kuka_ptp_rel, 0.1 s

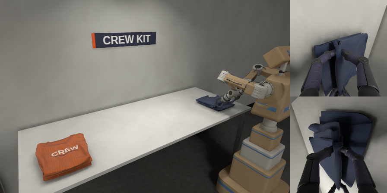R joints 100 2 -118 106 -68 -40 16, 467 -91 866, 65 4 -76, -76 3 -65, 3, tips 0 -15 145, 0 5 145. L joints 101 3 -120 108 -68 -40 17, 466 100 866, 65 -3 -76, 76 4 65, 3, tips 0 11 145, 0 -9 144. Torso joints 473. Base. Camera -545 1634 1633, 78 -51 -37, -55 -84 1

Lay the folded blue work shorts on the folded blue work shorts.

R: GRIP(0.2)
L: GRIP(0.0)
